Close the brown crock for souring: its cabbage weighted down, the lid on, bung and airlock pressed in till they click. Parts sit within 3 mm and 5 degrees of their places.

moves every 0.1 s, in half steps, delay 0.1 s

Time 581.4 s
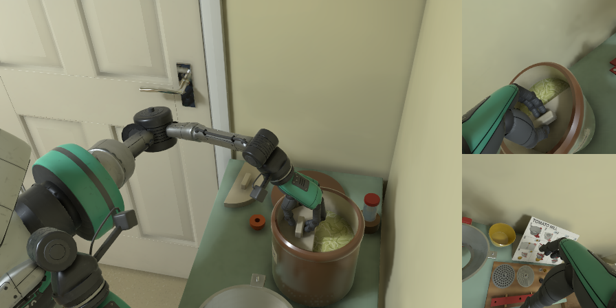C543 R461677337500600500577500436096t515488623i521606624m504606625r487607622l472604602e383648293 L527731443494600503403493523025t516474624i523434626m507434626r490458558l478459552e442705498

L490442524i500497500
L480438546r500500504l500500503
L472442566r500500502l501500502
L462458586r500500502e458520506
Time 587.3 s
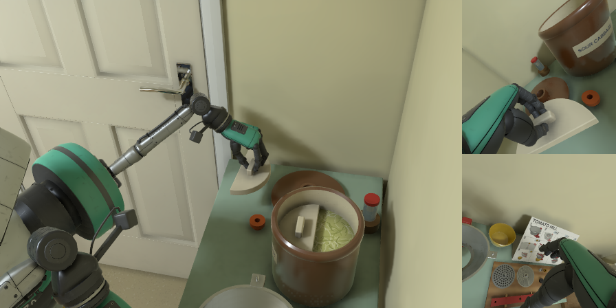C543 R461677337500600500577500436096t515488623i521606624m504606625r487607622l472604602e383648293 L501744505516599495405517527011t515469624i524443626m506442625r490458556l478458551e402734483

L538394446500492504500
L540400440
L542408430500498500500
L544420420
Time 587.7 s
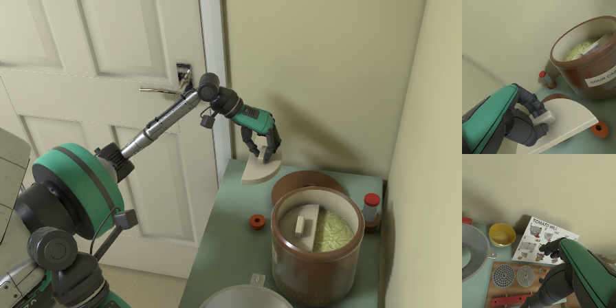C543 R461677337500600500577500436096t515488623i521606624m504606625r487607622l472604602e383648293 L509724494514599496403515522011t515469624i524443626m506442625r490457556l478458551e412727491

L548434410
L550446404
L550460398
L550474394
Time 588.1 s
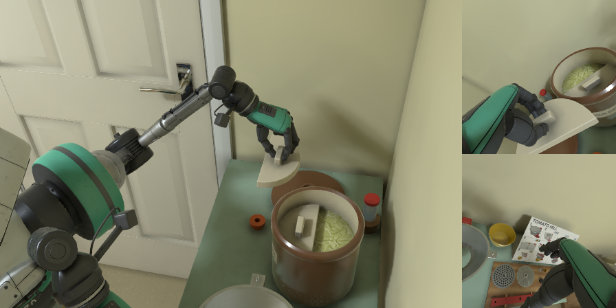C543 R461677337500600500577500436096t515488623i521606624m504606625r487607622l472604602e383648293 L519711477514599497403514521011t515469624i524443626m506442625r490457556l478458551e425720495

L548492392
L544504390e554462504
L538514400e546464502
L528518418
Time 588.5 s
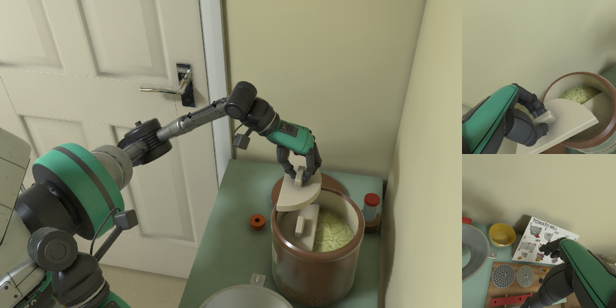C543 R461677337500600500577500436096t515488623i521606624m504606625r487607622l472604602e383648293 L529709456514599497403514521011t515469624i524443626m506442625r490457556l478458551e437713497

L518514444
L510508464
L504502480
L502498492t503479493m500509496
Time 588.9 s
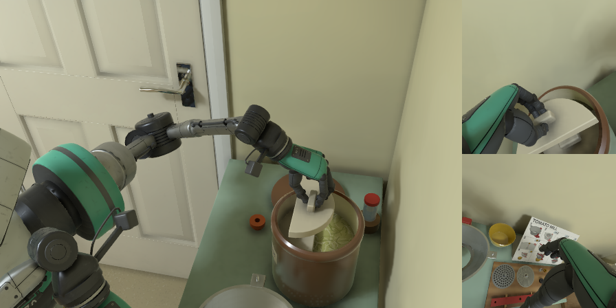C543 R461677337500600500577500436096t515488623i521606624m504606625r487607622l472604602e383648293 L533713443514599497403514521011t515469624i524443626m506442625r490457556l478458551e443708496

hold
hold
hold
hold
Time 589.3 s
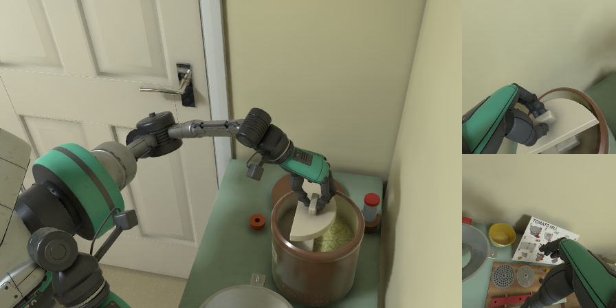C543 R461677337500600500577500436096t515488623i521606624m504606625r487607622l472604602e383648293 L534713442514599497403515521011t515469624i524443626m507442625r490457556l478458551e444708496

hold
L496494500
hold
hold
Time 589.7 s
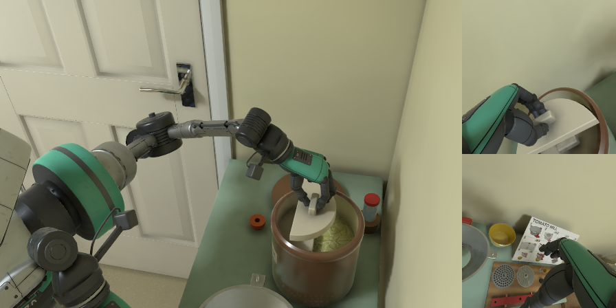C543 R461677337500600500577500436096t515488623i521606624m504606625r487607622l472604602e383648293 L534713442514599497403515521011t515469624i524443626m507442625r490457556l478458551e444708496

hold
L520496494
L540496488500496500500
L552500486
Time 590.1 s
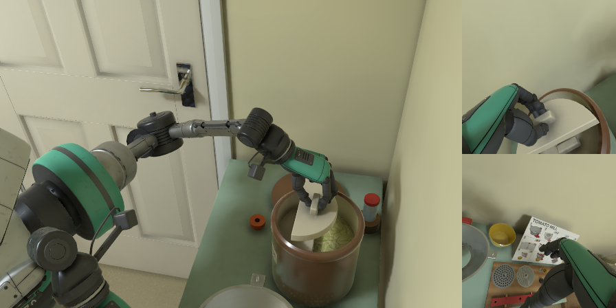C543 R461677337500600500577500436096t515488623i521606624m504606625r487607622l472604602e383648293 L536713441514599497403515521011t515469624i524443626m507442625r490457556l478458551e445707496

L550504486500496500500
L536506490500496500500
L520508494
L504520498
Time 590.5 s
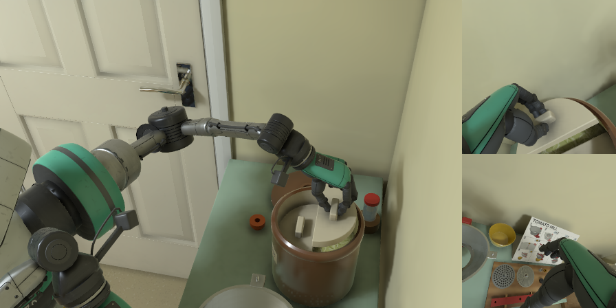C543 R462677337500600500577500436096t515488623i521606624m504606625r487607622l472604602e383648293 L545715439514599497403514518011t515469624i524443626m507442625r490457556l478458551e452702494

L500534500
L498550500e482508508
L498558500e482506508
L498556498t503478492i497511496
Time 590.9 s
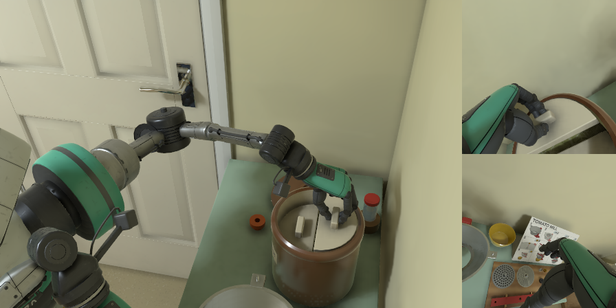C543 R461677337500600500577500436096t515488623i521606624m504606625r487607622l472604602e383648293 L545724439514599497403514518011t515469624i524443626m507442625r490457556l478458551e450703495

L498544500
L498530500
L498518500
hold
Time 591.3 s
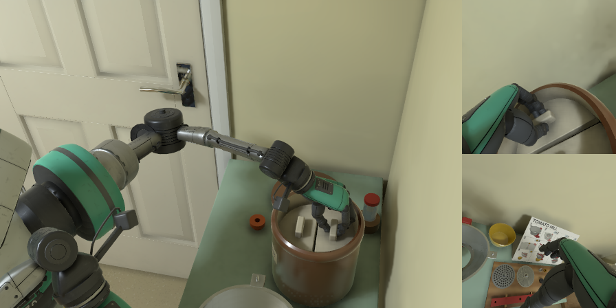C543 R461677337500600500577500436096t515488623i521606624m504606625r487607622l472604602e383648293 L545733439514599497403514518011t515469624i523443626m507442625r490457556l478458551e448705496

L498498500
L498496500
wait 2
Lt502489497i499505498m499504498
Lt499500500i500501500m500501500
Lt500501500i500499500m500499500
Lt500501500i500498500m500498500
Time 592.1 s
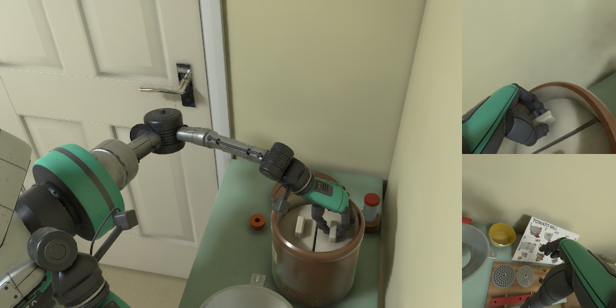C543 R461677337500600500577500436096t515488623i521606624m504606625r487607622l472604602e383648293 L545733439514599497403515518014t515470625i524442626m507442626r490457556l478458551e448705496

L498496500t500501500i500498500m500498500
L500494500t500502500i500497500m500497500
L500480500t500507500i500490500m500491500r500502504l500501503
L498466502t500512500i500486500m500486500
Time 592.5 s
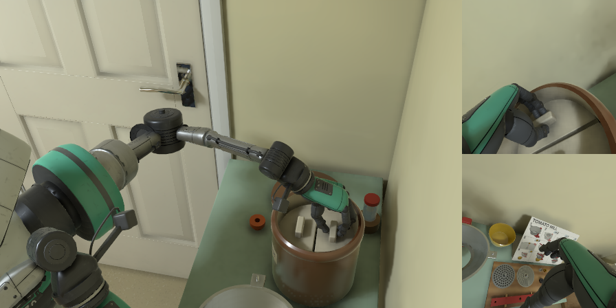C543 R461677337500600500577500436096t515488623i521606624m504606625r487607622l472604602e383648293 L545732439514599497403515518019t515472625i524439626m507438626r490457556l478458551e448705496

L488454512t500515500i500483500m500483500r500502507l501502506
L478452528500502500500t500517500i500483500m500483500r500500504l500501504
L462446550500504502500i500487499m499487499r500500504l500500503
L452444568500508504500t500506499l500500502e458520510
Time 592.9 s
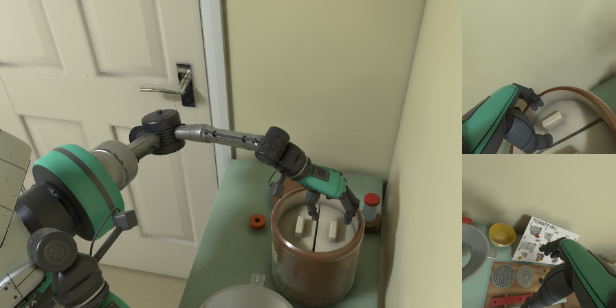C543 R461677337500600500577500436096t515488623i521606624m504606625r487607622l472604602e383648293 L542724442514599497403515519058t515490625i524418626m507418626r490459563l478461557e447706496

L452450586500510504500t500501500r500500502
L462464598502512504500
L482488606502512504500r500501501l501500501
L500508608502512504500r500501501
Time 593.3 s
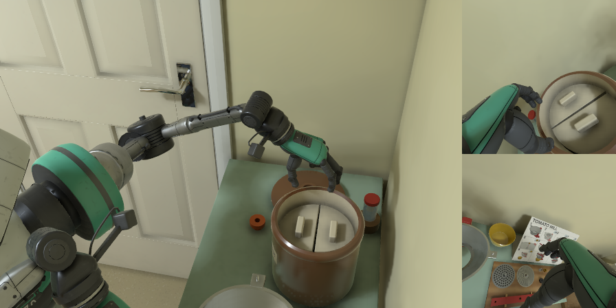C543 R461677337500600500577500436096t515488623i521606624m504606625r487607622l472604602e383648293 L534715459512599496404513526065t514493625i524413625m506413625r490459565l478461558e438711497

L510528608502510504500
L514540604502510504500r500500501l500500501
L514554598502510504500e492500502
L514566590502512502500
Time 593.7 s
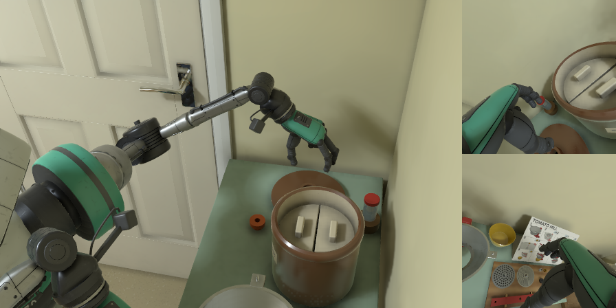C543 R461677337500600500577500436096t515488623i521606624m504606625r487607622l472604602e383648293 L536721480509600496406510533065t514493625i524413625m506413625r490460566l479461559e435713497

L510578578502512502500
L506588566502510502500
L504598552502510504500
L502600540504510504500
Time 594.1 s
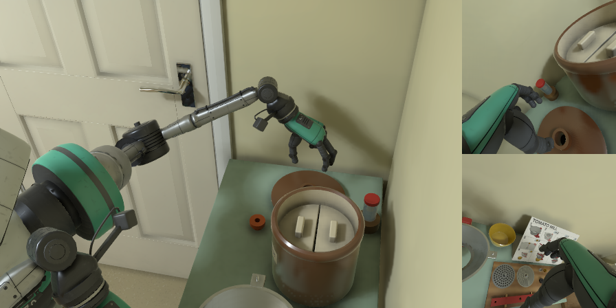C543 R461677337500600500577500436096t515488623i521606624m504606625r487607622l472604602e383648293 L537737495506600496409507541065t514493625i524413625m506413625r490460566l478461560e435715496

L502588524502510502500
L500570510502506500500
L500546504502504500500
L500526500e498500500
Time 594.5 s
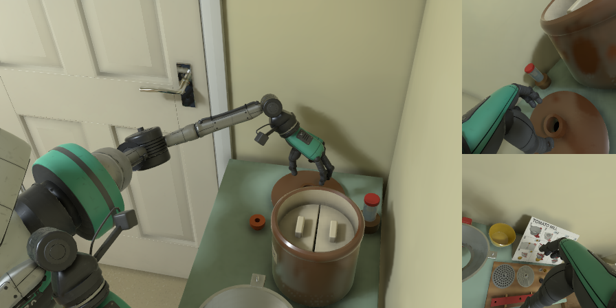C543 R461677337500600500577500436096t515488623i521606624m504606625r487607622l472604602e383648293 L537754500504600497411505546065t514493625i524413625m506413625r490460566l478461560e435718495

L500510500
hold
hold
hold
hold
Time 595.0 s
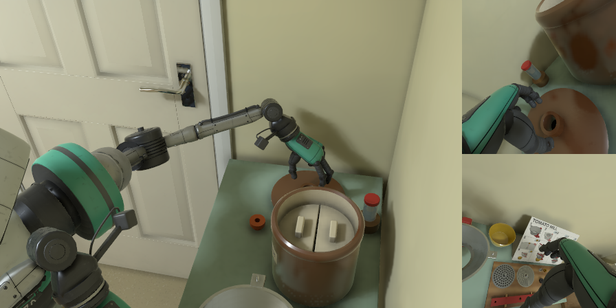C543 R461677337500600500577500436096t515488623i521606624m504606625r487607622l472604602e383648293 L537756500504600498412505547065t514493625i524413625m506413625r490460566l478461560e435718495

hold
L500516500t501497499i500506500m500505500
L502536500
L502548500t500496500i500506500m500505500
L500546500t500495500i500505500m500505500
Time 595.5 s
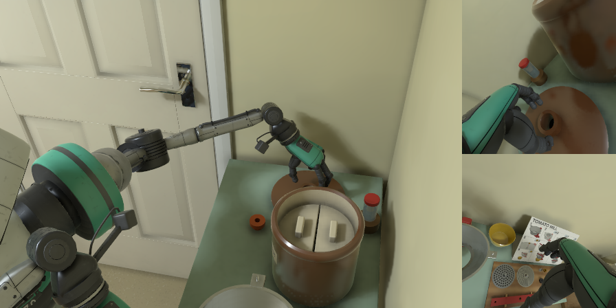C543 R461677337500600500577500436096t515488623i521606624m504606625r487607622l472604602e383648293 L538760500504600497412505547058t515490624i524418625m506417625r490460566l478461560e435719494

L500534500t500495500i500505500m500505500
L500522500500498498500t500495500i500505500m500505500
Lt500496500i500499500m500505500
Lt500496500i500499500m500505500
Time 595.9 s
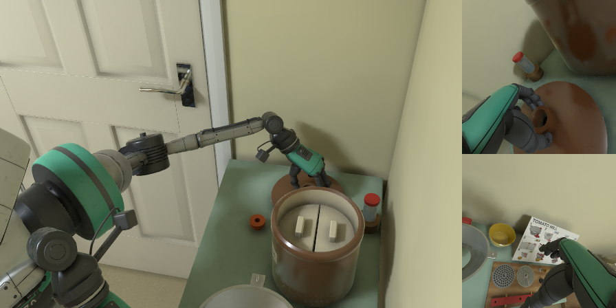C543 R461677337500600500577500436096t515488623i521606624m504606625r487607622l472604602e383648293 L538767500505600497411506546047t515485624i524423625m506423625r490460566l478461560e435721493

Li500502500m500501500
Lt501487498i499508499m500506498r500500498l500500498
Lt502478496i499512498m500510497r500500497l501500497
Lt502475495i499513498m500512497r500500497
Lt502475494i499514498m500514496r500500497l501499497
Lt502475494r500500497
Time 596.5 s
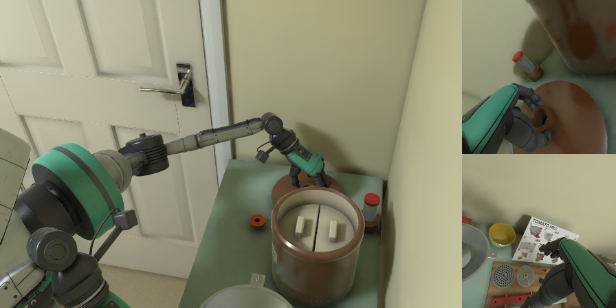C543 R461677337500600500577500436096t515488623i521606624m504606625r487607622l472604602e383648293 L538767500505600498411506546043t515482624i524424625m506424625r490460564l479461557e435722493

Lr500500497l500500498
Lr500500497l500500498
hold
Lr500499497l500499498
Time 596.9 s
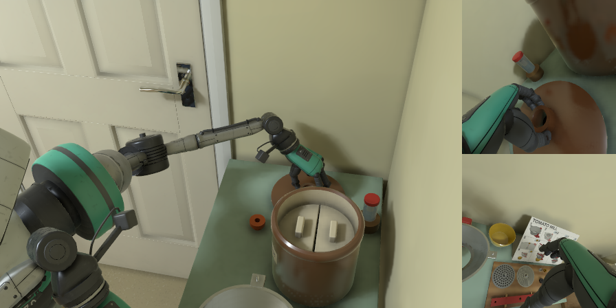C543 R461677337500600500577500436096t515488623i521606624m504606625r487607622l472604602e383648293 L538767500505600498411506546043t515482624i524424625m506424625r490460560l479460554e435722493

hold
L500502500
Lt503475494r499499499l500499498
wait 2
L500494500r500499499
L500482500
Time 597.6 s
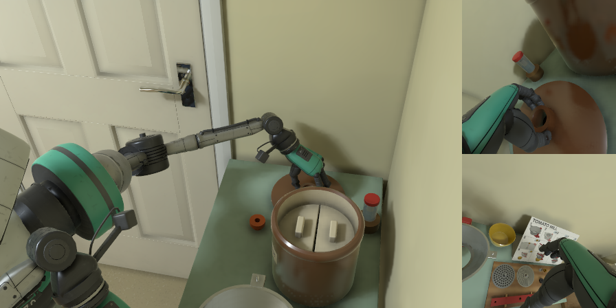C543 R461677337500600500577500436096t515488623i521606624m504606625r487607622l472604602e383648293 L538767500505600498411506546043t515482624i524425625m506424625r490458557l478458551e435722493

L498460500
L498430500
L496398498
L496374498
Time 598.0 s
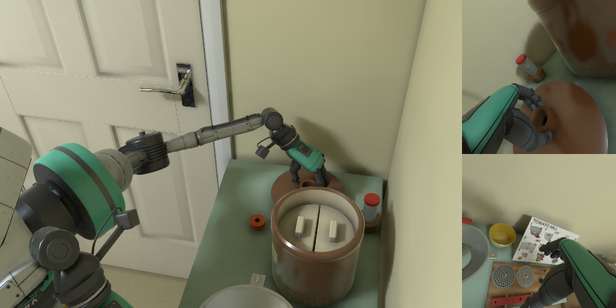C543 R462677337500600500577500436096t515488623i521606624m504606625r487607622l472604602e383648293 L538761500505600497411505546043t516482624i524425625m506425625r490457556l478458551e435720494

L496366498500502500500e512458518
L496368498e518456516
L496372496e522460510
L498372492e530460506
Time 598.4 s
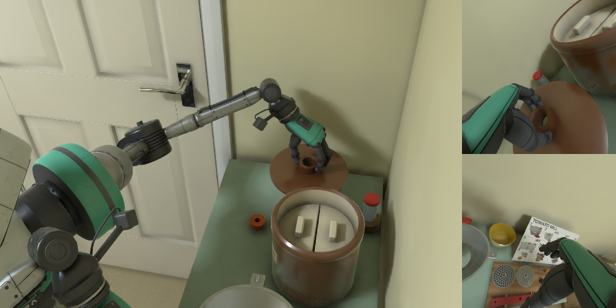C543 R461677337500600500577500436096t515488623i521606624m504606625r487607622l472604602e383648293 L537738500505600497412506546043t516483624i524425625m506425625r490457556l478458551e436713497

L498380478e528462504
L500394456
L504416426
L506440402
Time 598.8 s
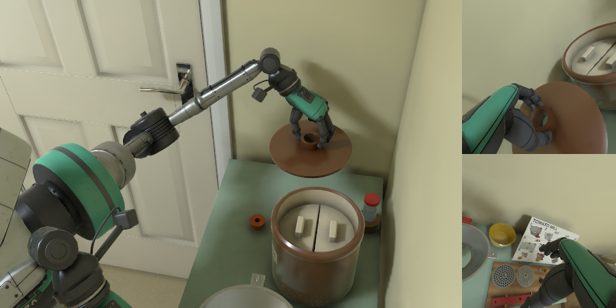C543 R461677337500600500577500436096t515488623i521606624m504606625r487607622l472604602e383648293 L537715496505600497412506546043t516483624i524425625m506425625r490457556l478458551e442706498

L508464386t500474493
L510480382
L508496382e514486498
L506508386
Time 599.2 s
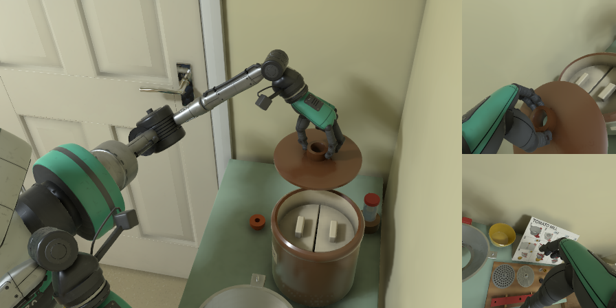C543 R462677337500600500577500436096t515488623i521606624m504606625r487607622l472604602e383648293 L539707475505600498411505546043t516482624i524425625m506425625r490457556l478458551e446704497

L504514402
L502514426498500500500
L502510452
L500504470
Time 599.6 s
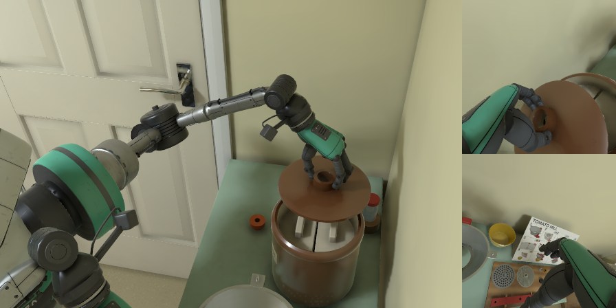C543 R462677337500600500577500436096t515488623i521606624m504606625r487607622l472604602e383648293 L541711455505600498411505546043t515482624i524425625m506425625r490457556l478458551e448702496

L498498486
hold
L498492500500500500500
hold
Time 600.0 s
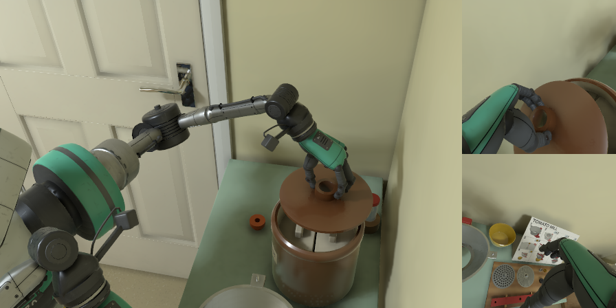C543 R462677337500600500577500436096t515488623i521606624m504606625r487607622l472604602e383648293 L541712451505600497411505546043t515482624i524425625m506425625r490457556l478458551e449702496

hold
hold
hold
hold
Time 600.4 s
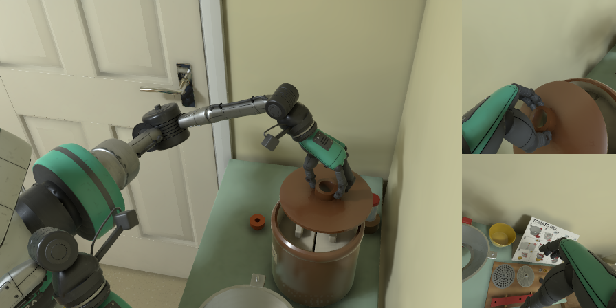C543 R462677337500600500577500436096t515488623i521606624m504606625r487607622l472604602e383648293 L541712451504600497411505546043t515482624i524425625m506425625r490457556l478458551e449702496

L496490500
hold
hold
hold
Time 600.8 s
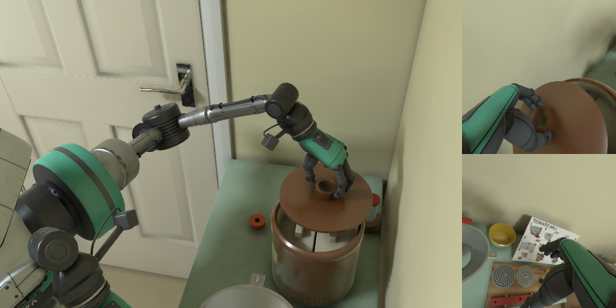C543 R462677337500600500577500436096t515488623i521606624m504606625r487607622l472604602e383648293 L541712451504600497411505546043t515482624i524425625m506425625r490457556l478458551e449702496

L490494482
L480496462
L474500450498500500500t503474494i498513497m500512497
L476502454
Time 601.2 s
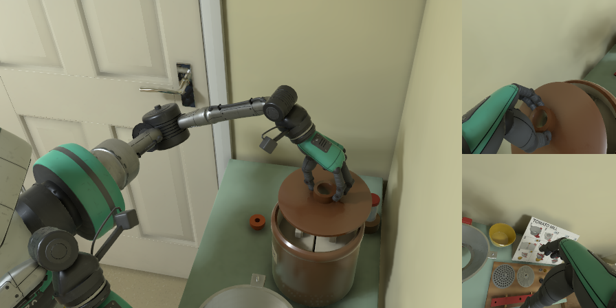C543 R462677337500600500577500436096t515488623i521606624m504606625r487607622l472604602e383648293 L539712448504600497411505546043t515482624i524425625m506425625r490457556l478458551e449702496

L482506468
L490508482
L494512492
L498514496e492500504
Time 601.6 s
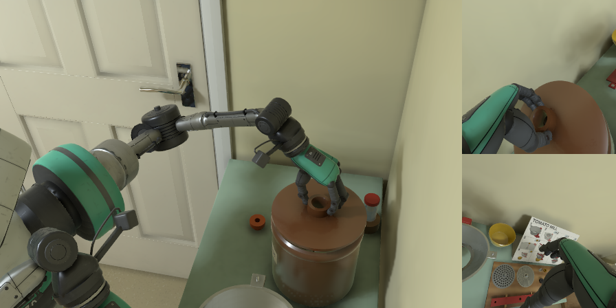C543 R461677337500600500577500436096t515488623i521606624m504606625r487607622l472604602e383648293 L536715441504600497411505546043t516483624i524425625m506425625r490457556l478458551e448703496

L498512500e492498504
L498510500
L498504500
hold
